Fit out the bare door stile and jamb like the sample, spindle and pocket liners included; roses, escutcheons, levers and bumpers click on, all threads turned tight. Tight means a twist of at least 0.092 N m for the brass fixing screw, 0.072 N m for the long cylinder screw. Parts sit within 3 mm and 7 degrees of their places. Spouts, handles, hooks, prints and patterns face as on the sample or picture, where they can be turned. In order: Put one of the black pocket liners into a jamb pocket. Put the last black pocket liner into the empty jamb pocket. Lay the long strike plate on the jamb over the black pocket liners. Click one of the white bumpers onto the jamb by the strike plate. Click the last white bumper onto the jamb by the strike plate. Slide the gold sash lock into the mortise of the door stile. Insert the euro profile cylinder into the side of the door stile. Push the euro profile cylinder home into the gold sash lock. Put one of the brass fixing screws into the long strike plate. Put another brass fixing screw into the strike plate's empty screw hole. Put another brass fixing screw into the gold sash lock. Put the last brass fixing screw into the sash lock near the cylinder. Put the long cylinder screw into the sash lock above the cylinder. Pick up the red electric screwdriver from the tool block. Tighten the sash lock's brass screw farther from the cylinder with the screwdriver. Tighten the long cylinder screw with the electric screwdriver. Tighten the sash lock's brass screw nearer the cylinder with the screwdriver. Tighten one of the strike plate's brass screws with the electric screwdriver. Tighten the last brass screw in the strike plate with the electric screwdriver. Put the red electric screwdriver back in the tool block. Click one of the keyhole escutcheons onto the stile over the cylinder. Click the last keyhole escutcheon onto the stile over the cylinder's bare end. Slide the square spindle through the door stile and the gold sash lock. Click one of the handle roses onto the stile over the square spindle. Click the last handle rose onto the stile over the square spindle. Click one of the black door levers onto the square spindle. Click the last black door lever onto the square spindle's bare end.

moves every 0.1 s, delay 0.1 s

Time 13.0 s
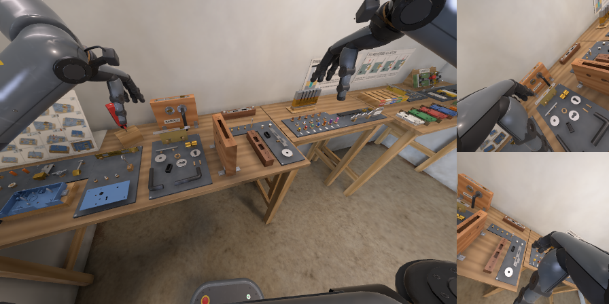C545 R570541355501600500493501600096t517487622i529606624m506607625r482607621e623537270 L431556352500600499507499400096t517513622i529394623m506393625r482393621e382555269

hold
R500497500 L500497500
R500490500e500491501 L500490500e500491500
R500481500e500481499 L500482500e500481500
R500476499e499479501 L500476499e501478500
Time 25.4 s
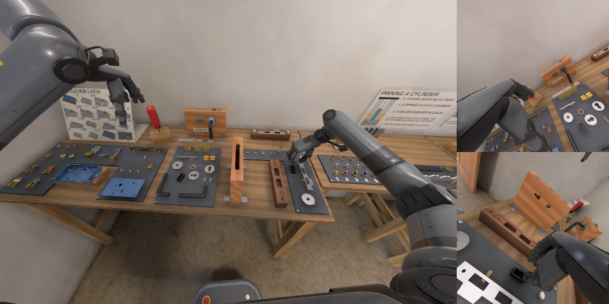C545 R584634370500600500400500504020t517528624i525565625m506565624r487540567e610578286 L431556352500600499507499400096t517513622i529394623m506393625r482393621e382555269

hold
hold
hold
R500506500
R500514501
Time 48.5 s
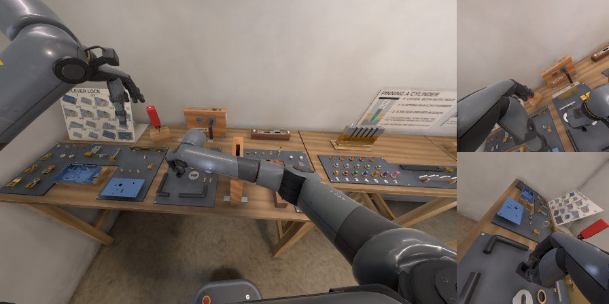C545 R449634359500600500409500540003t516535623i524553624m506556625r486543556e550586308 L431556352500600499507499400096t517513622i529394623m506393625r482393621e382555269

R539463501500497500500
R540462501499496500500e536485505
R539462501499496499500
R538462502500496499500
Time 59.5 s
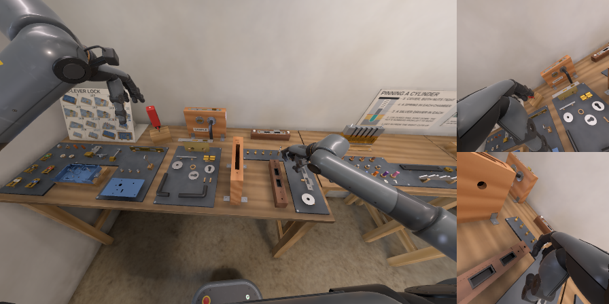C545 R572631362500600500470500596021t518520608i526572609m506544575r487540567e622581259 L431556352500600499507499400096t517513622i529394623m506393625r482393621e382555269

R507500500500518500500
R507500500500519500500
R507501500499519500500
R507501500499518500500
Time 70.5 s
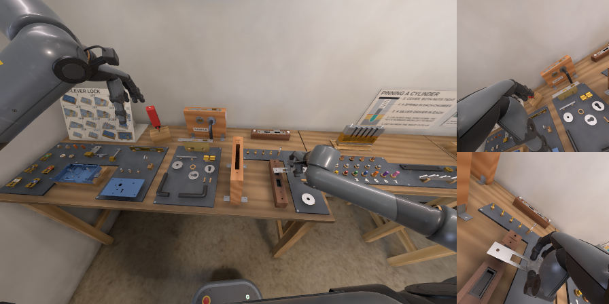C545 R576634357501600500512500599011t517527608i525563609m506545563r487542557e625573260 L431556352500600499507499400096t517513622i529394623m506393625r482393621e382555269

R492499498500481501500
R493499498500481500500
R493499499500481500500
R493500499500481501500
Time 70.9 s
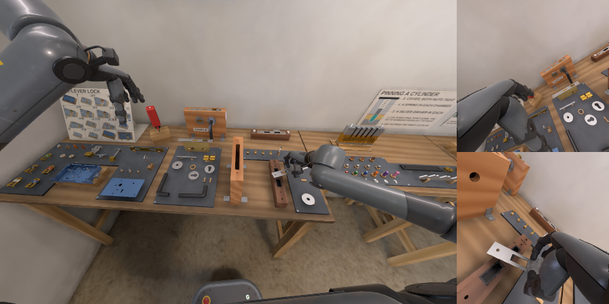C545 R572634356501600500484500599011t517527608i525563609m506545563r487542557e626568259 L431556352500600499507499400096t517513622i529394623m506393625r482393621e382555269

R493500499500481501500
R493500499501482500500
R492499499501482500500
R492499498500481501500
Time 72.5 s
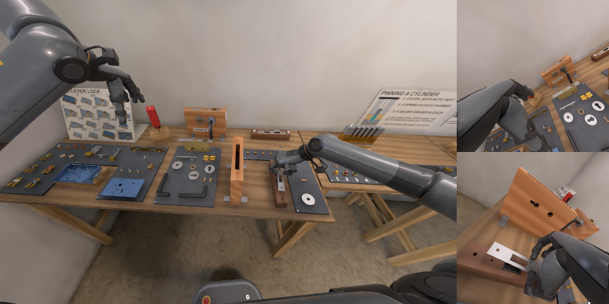C545 R560637354497600500405498532011t517527608i525563609m506545563r487542557e622566272 L431556352500600499507499400096t517513622i529394623m506393625r482393621e382555269

R500509500
R500505500
hold
hold
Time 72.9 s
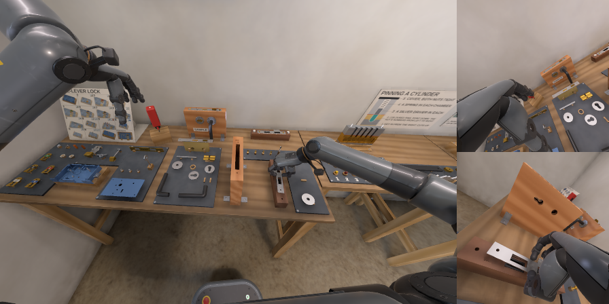C545 R560640354497600500405497531011t517527608i525563609m506545563r487542557e621569273 L431556352500600499507499400096t517513622i529394623m506393625r482393621e382555269

hold
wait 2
R499502500500497498500t502503498r500501499
R498505500499495497500
R498505501499495498500
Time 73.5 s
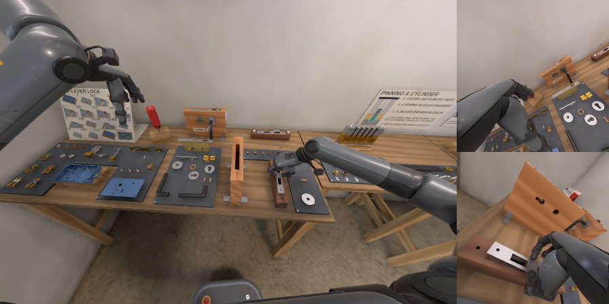C545 R560641354499600499404499528011t518527608i525563609m506545563r486543557e621569273 L431556352500600499507499400096t517513622i529394623m506393625r482393621e382555269

R499504501499496498500
R500502500
R500501499500499499500
hold
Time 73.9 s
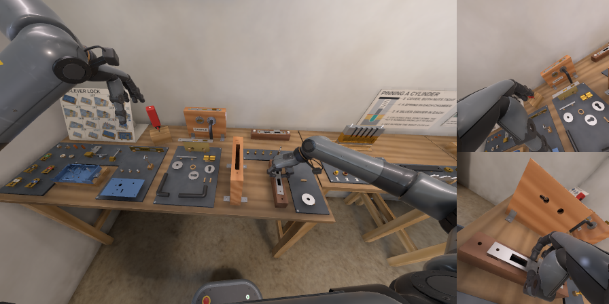C545 R560643354501600498403502524011t518527608i525563610m506545563r486543556e619571276 L431556352500600499507499400096t517513622i529394623m506393625r482393621e382555269

hold
hold
hold
R500500500
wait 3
R500500500499499500500
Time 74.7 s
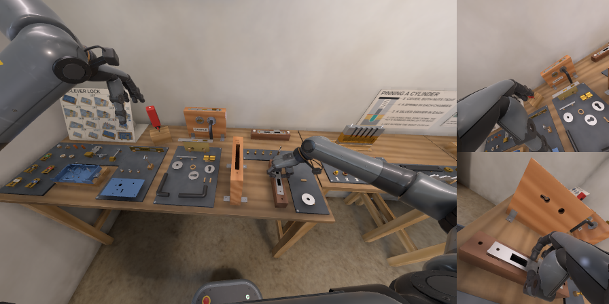C545 R559643354502600498403502524011t518527608i525563610m506545563r486543556e619571276 L431556352500600499507499400096t517513622i529394623m506393625r482393621e382555269

R500501501497497501500
R500501501496497501500
R501501501
R500501500
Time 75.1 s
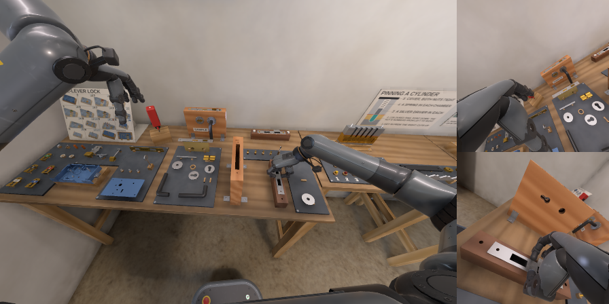C545 R559643355501600494402502520011t518527608i525563610m506545563r486543556e618572277 L431556352500600499507499400096t517513622i529394623m506393625r482393621e382555269

R500501500
R500501499
R500501500
R500502500
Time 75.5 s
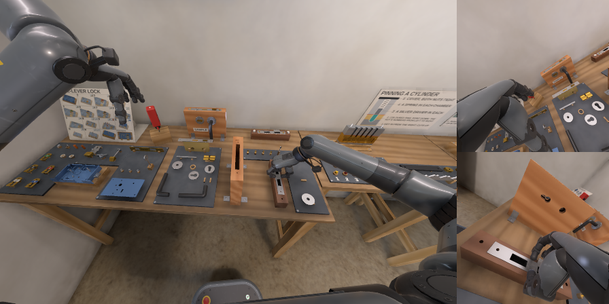C545 R559644355501600494402502521011t518527608i525563609m506545563r486543556e618572278 L431556352500600499507499400096t517513622i529394623m506393625r482393621e382555269

R500500500
hold
Rt500503498
hold
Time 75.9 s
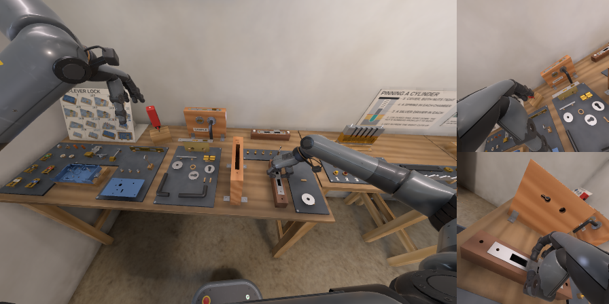C545 R559644355501600494402502520011t518527608i525563609m506545563r486543556e618573278 L431556352500600499507499400096t517513622i529394623m506393625r482393621e382555269

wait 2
Rt500502499i500497498
Rt500501500i500499500
Rt500499500i500501500
Rt500498500i500502500
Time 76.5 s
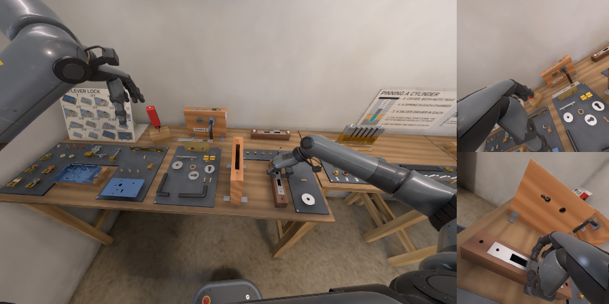C545 R559644355501600494402502521011t518527608i525563609m506545563r486543556e618572278 L431556352500600499507499400096t517513622i529394623m506393625r482393621e382555269

Rt500497500i500503500
Rt500496500i500504500
Ri501507500m500499504r500499503
Rt500499500m500499507r500499505
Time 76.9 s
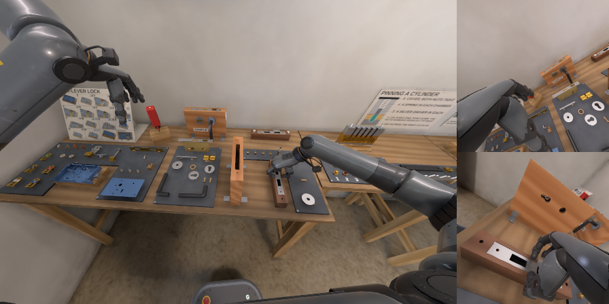C545 R560644355501600494402502521015t518524608i526565609m506545563r486543556e618572278 L431556352500600499507499400096t517513622i529394623m506393625r482393621e382555269

Ri500505500m500498507r500499505
Rm500500506r500499505
R500496500t499500500m500500505r500499505
R500489500r500499504
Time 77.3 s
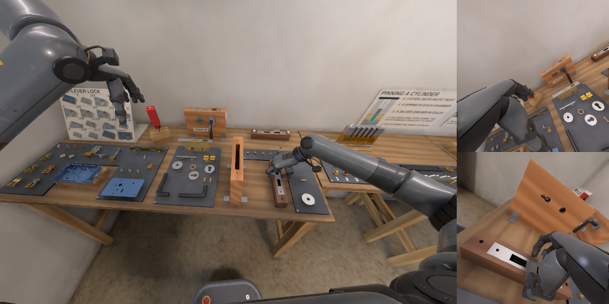C545 R559644355501600494402502521018t518523608i526571609m506543571r487542562e618572278 L431556352500600499507499400096t517513622i529394623m506393625r482393621e382555269

R500484500i500499500r500499503
R500484500i500498500
R500488500
R500493500
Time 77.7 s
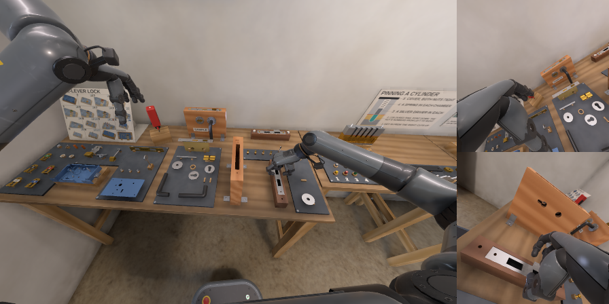C545 R559638355501600494402502521018t517523608i526571609m506544574r487540566e619570277 L431556352500600499507499400096t517513622i529394623m506393625r482393621e382555269

R500497500i500499500
hold
hold
hold
Ri500501501m500500501
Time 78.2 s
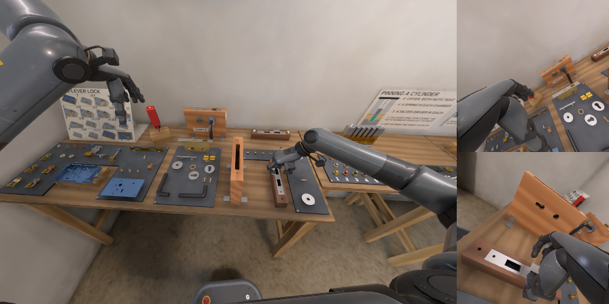C545 R559636355501600494402502520017t517523608i526570609m506544574r487540566e619569277 L431556352500600499507499400096t517513622i529394623m506393625r482393621e382555269

Rt500495506i500508509m500501510
Rt500483514i502521516m500509530
Rt500471514i502527513m500537545
R500499499t500471508i502527505m500559539
Rt500480500m500548520
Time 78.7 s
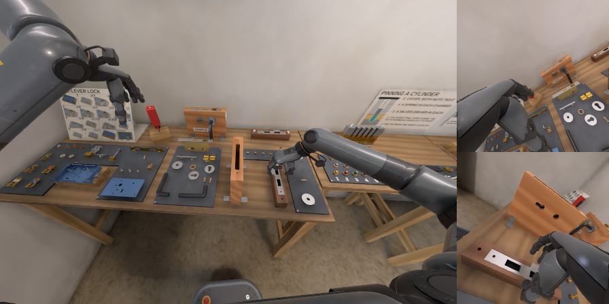C545 R559636355501600494402502521047t517507621i528590624m506552605r487540566e619569277 L431556352500600499507499400096t517513622i529394623m506393625r482393621e382555269

Rm500529503
R500500500t500496499m500513499
Ri500501500
hold
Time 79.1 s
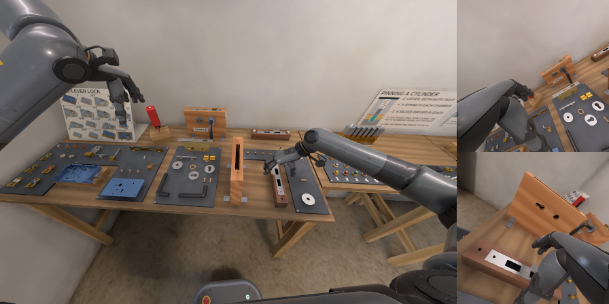C545 R559636355501600494402502521096t517488622i529606623m506603624r487540566e619569277 L431556352500600499507499400096t517513622i529394623m506393625r482393621e382555269

R500500500
hold
R502499501500501500500t500505501i500496501m500495500
R505498504501503500500t500510502i499490501m500489500
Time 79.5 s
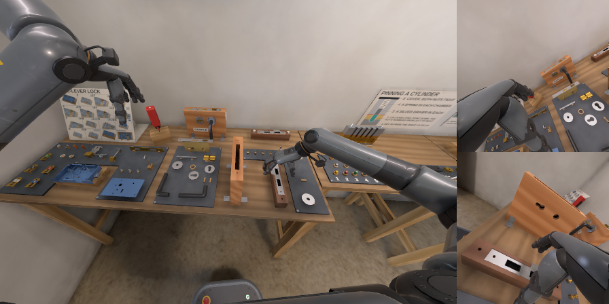C545 R560636355501600494402502521096t517487622i529606624m506607624r487540566e619569277 L431556352500600499507499400096t517513622i529394623m506393625r482393621e382555269

R510497508501506500500t500511502i499488501m500488500
R516495513501510501500t500513500i499490499m500488500
R521494517501513501500t500512500i499491499m500488500
R525493520502516500500t500510500i499489500m500488500
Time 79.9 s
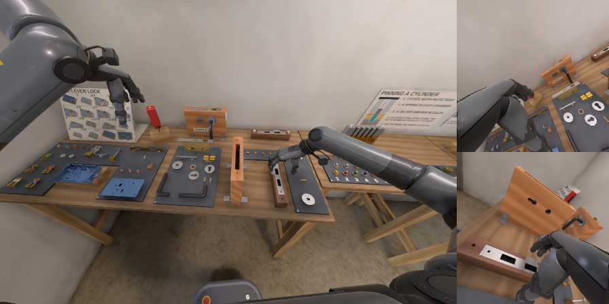C545 R565635359500600495405501532074t517501624i528591625m506593624r487540566e620568276 L431556352500600499507499400096t517513622i529394623m506393625r482393621e382555269

R526493521502517500500t500511500i499487500m500488500
R527493522502517501500t500512500i499488500m500488500
R527495522502517501500t500511500i499488500m500488500
R527498522502517500500t500510500i499489500m500488500
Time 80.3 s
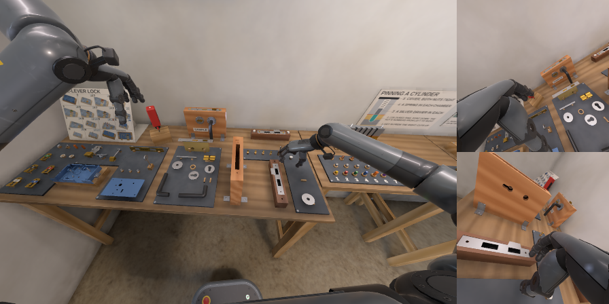C545 R574632367498600498414500551050t517513624i526578625m506580625r487540566e621566275 L431556352500600499507499400096t517513622i529394623m506393625r482393621e382555269

R527501521502517500500t500509500i500495500m500495500e500497502
R526503522502517500500t500508500i500495500m500495500
R526504522502517500500t500501499
R526507521502517501500t500500499i500498500m500498500
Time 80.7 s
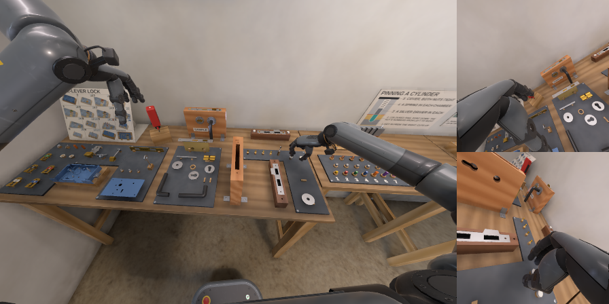C545 R587632378498600501432497573027t517525624i525568625m506569625r487540566e621566276 L431556352500600499507499400096t517513622i529394623m506393625r482393621e382555269

R525507520502516501500t500501500i500499500
R522506518502514500500t500506499i500498499m500498499r500500499
R517505514502511499500t500502501i500500499m500499500r500500501
R512503510501508499500t500501500i500499500m500498500r500500501
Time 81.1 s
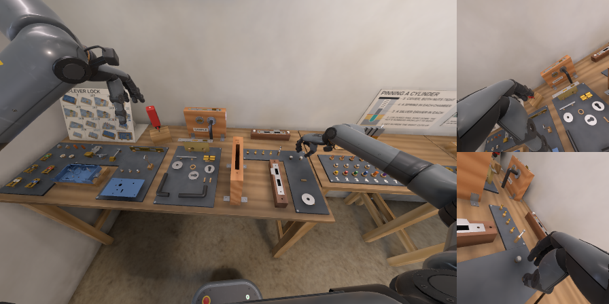C545 R597635386497600504450495587023t517527623i525566624m506567624r487540566e619568278 L431556352500600499507499400096t517513622i529394623m506393625r482393621e381555269

R507502505501505500500i500501501m500501501r500500501
R503501503m500501500
hold
hold
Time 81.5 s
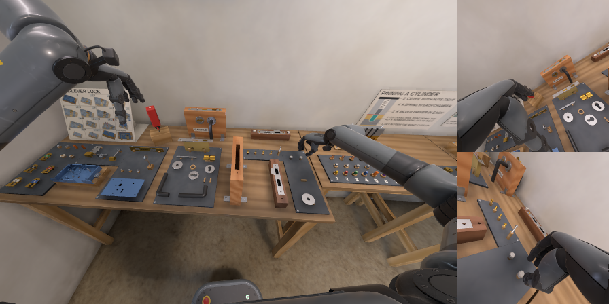C545 R600636388497600505456494589024t517527623i525567625m506567625r487540567e618569279 L431556352500600499507499400096t517513622i529394623m506393625r482393621e382555269

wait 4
R500506500
R500514500500501500500
R500520500
R500521501
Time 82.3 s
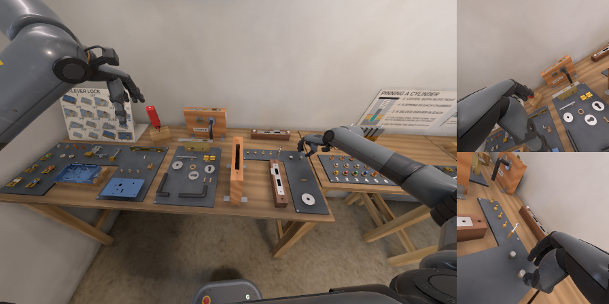C545 R600638388498600505456494589024t517527623i525567625m506567624r487540567e617571279 L431556352500600499507499400096t517513622i529394623m506393625r482393621e382555269

R500518501
R500512500
R500506499
R500503500
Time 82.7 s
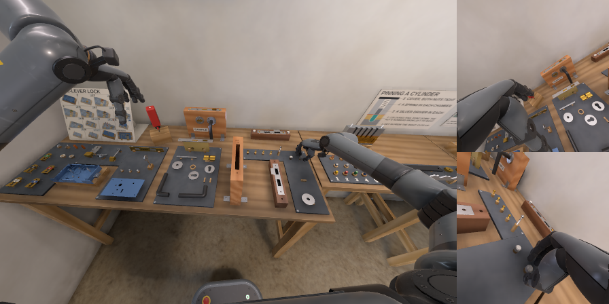C545 R600646389498600505456494590024t517527623i525567625m506567624r487540567e615574280 L431556352500600499507499400096t517513622i529394623m506393625r482393621e382555269

hold
hold
hold
Rt500504500i499494499m500495500
hold
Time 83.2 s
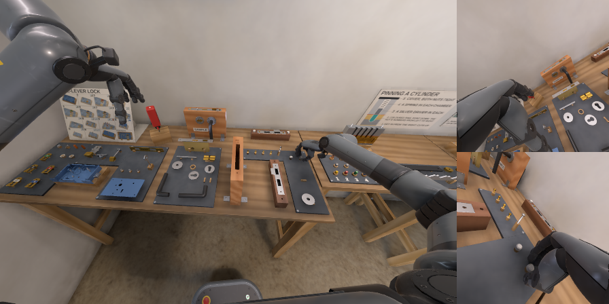C545 R600647389498600505456494590024t517527623i525567625m506567624r487540567e615575280 L431556352500600499507499400096t517513622i529394623m506393625r482393621e382555269

Ri499494500m500495500
Rt500503500i500496500m500495500
Rt500503500i500496500m500495500
Ri500495500m500495500
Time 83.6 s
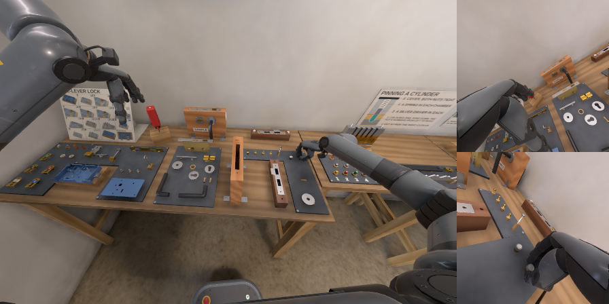C545 R600647389498600506456494590014t517531623i525560625m506561624r487540567e615575280 L431556352500600499507499400096t517513622i529394623m506393625r482393621e382555269

Rt500501500i500499500m500495500
R500500499t500498500m500495500
Ri500501499m500495500
Rt500503499i500497499m500500499
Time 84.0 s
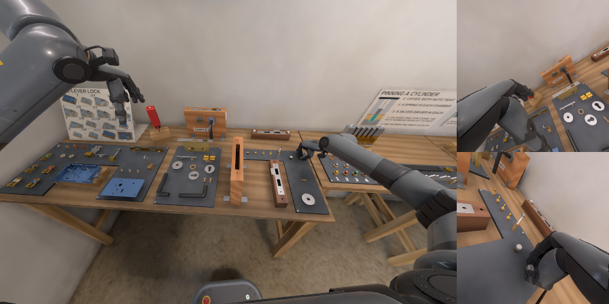C545 R600647389498600506456494590009t517531623i525559625m506556625r487540567e615575280 L431556352500600499507499400096t517513622i529394623m506393625r482393621e382555269

Rt501506499i500495499m500499498r500500498
Rr500500497
Rm500498499
Rr500500497
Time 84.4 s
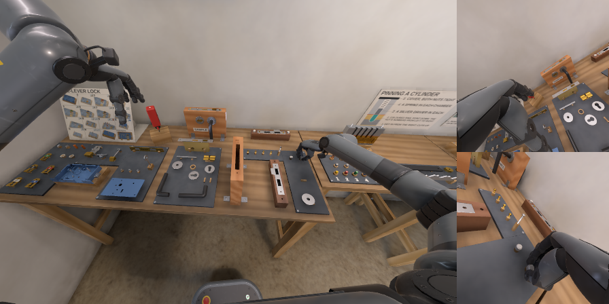C545 R600647389498600506456494590008t517533623i525558625m506555624r487540565e615575280 L431556352500600499507499400096t517513622i529394623m506393625r482393621e382555269

Rr500500497
hold
hold
R500492500r500501499
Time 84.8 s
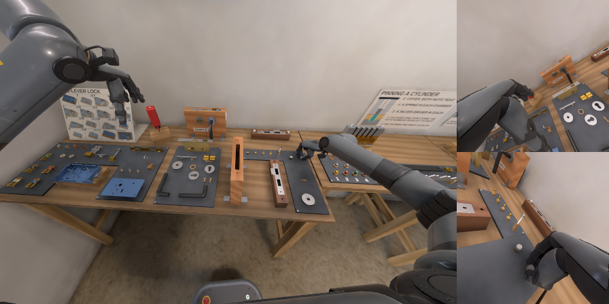C545 R600647389498600506456494590008t517533623i525558625m506555624r487540562e615575280 L431556352500600499507499400096t517513622i529394623m506393625r482393621e382555269

R499484499500499500500
R496477495500497500500e508484495
R492476488500493500500
R487481479500487500500
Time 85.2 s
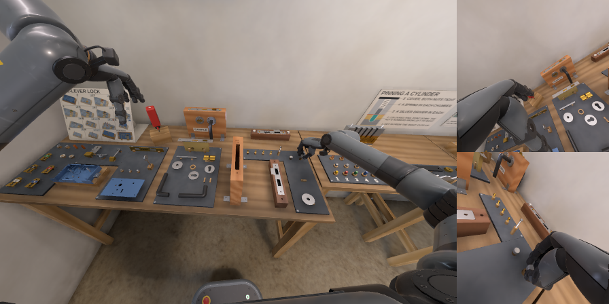C545 R600642388497600505455494589008t517532623i524558625m506555624r487541561e617572279 L431556352500600499507499400096t517513622i529394623m506393625r482393621e382555269

R482491472500483500500t500504499m500499500r500500499
R479496469500481500500t500505499i500495499
R479496469499481500500t500506498m500498499r500501498
R479496468499481500500
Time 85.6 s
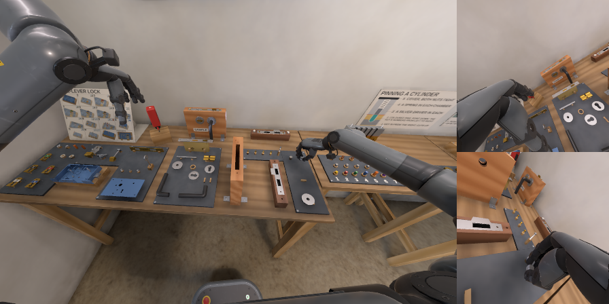C545 R592636377497600505436494576008t517532623i524558625m506555624r487541560e622567273 L431556352500600499507499400096t517513622i529394623m506393625r482393621e382555269

R478496469500481501500m500498499
R478496468500481501500i500495498r500500499
R479496468499480500500
R479496469499480500500
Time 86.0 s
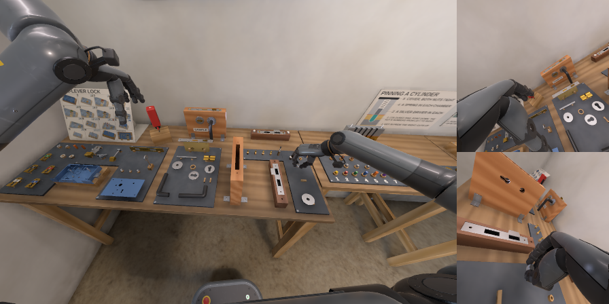C545 R584635365496600504419494559007t516533623i524558625m506555624r487542559e624564268 L431556352500600499507499400096t517513622i529394623m506393625r482393621e382555269

R478496470499481501500
R479497469499481500500e503493494
R479496469500481500500e502492497
R479496469500481500500
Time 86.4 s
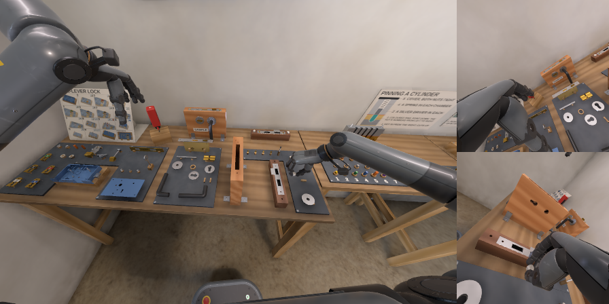C545 R574633350495600502405495530007t516532623i524557625m506555624r487542558e626561265 L431556352500600499507499400096t517513622i529394623m506393625r482393621e382555269

R479496469499481500500
R479496469499481501500
R479497469499481501500t501506499m500499500
R481502472500483500500
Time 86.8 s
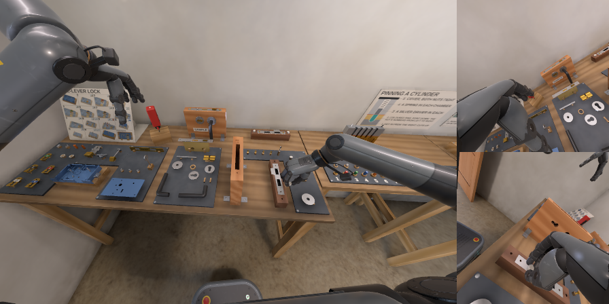C545 R566631338495600500400495505007t516532623i524557625m506555624r487542558e626559263 L431556352500600499507499400096t517513622i529394623m506393625r482393621e382555269

R484507477500486500500t501505499
R490511486499491500500i500496499
R496512495t501504499r500500501
R499509499
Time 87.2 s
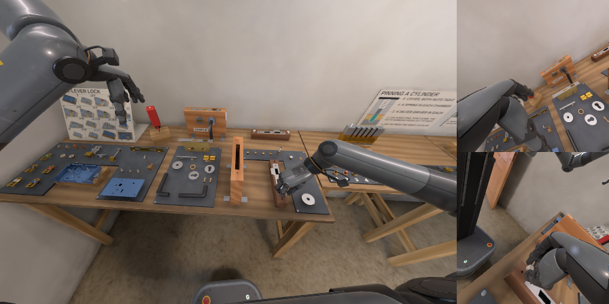C545 R558634327495600499402494481007t516532623i524557625m506555625r487542558e626561263 L431556352500600499507499400096t517513622i529394623m506393625r482393621e382555269

R500505500r500500502
hold
hold
R500500500
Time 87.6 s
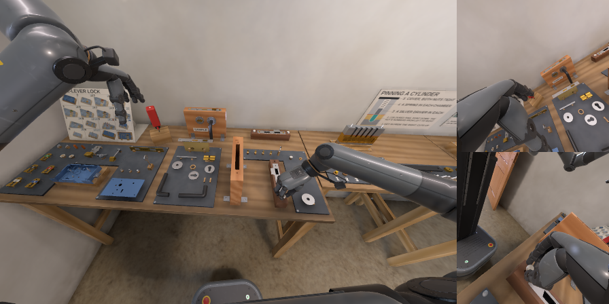C545 R558636327494600498402494481008t517532623i524558625m506555625r487542560e626563264 L431556352500600499507499400096t517513622i529394623m506393625r482393621e382555269

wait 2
R500501500500500499500
R500502499499499498500
R499503499498499497500
R500502500498500498500
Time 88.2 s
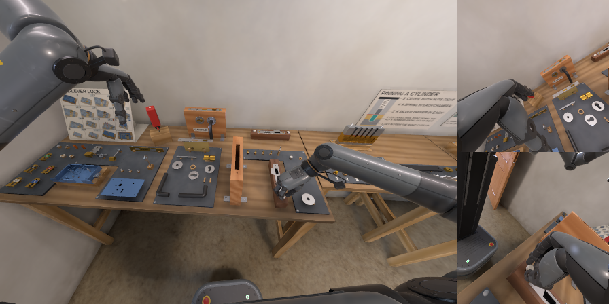C545 R558637327495600498402495481008t517532623i524557625m506555625r487542560e626563264 L431556352500600499507499400096t517513622i529394623m506393625r482393621e382555269

R500501501499500499500
hold
hold
hold
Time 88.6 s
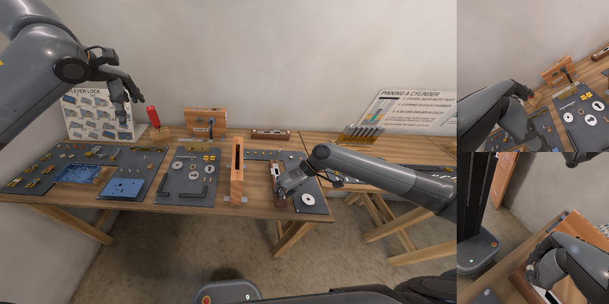C545 R558637327498600496402497480008t517532623i524557625m506555625r487542560e625564265 L431556352500600499507499400096t517513622i529394623m506393625r482393621e382555269

hold
R499502500
R499503500
R499502500
R500501500
